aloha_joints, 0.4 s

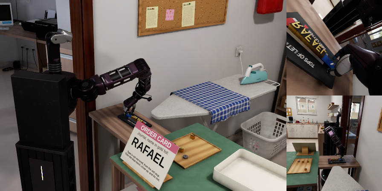R joints -60 132 15 87 -18 67 22, 398 -293 886, 13 19 -97, -78 63 2, 21, tips 13 16 105, 13 61 106, 5 37 60, -9 35 53, -18 33 47. Torso joints 649. Base. Camera -1348 -766 1805, 89 20 -40, 23 -97 3
[-1.051, 2.298, 0.256, 1.524, -0.321, 1.176, 0.387, 0.26, 0.013, 0.016, 0.105, 0.013, 0.061, 0.106, 0.005, 0.037, 0.060, -0.009, 0.035, 0.053, -0.018, 0.033, 0.047, 0.649, 0.000, 0.000, 0.000]

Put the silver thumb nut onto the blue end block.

[-0.945, 2.292, 0.228, 1.554, -0.325, 1.229, 0.426, 0.44, 0.013, 0.007, 0.105, 0.013, 0.072, 0.106, 0.005, 0.037, 0.062, -0.009, 0.035, 0.055, -0.018, 0.033, 0.048, 0.649, 0.000, 0.000, 0.000]
